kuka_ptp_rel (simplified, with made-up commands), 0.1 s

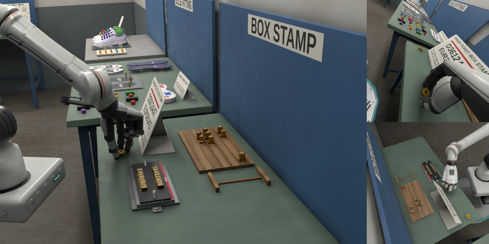R joints 2 -7 135 30 66 -129, 408 132 22, 1 3 -100, 18 98 3, 29, tips 21 40 176, 34 90 178, 9 90 178, -14 57 94, -30 56 84. Torso joints 356. Base. Camera 810 -1025 563, -15 92 -35, 99 15 -4

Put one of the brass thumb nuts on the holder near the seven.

GRIP(22.8)
SET_index({index_x 0.0, index_y -1.1, index_z 0.0})
SET_middle({middle_x 0.0, middle_y -1.1, middle_z 0.0})
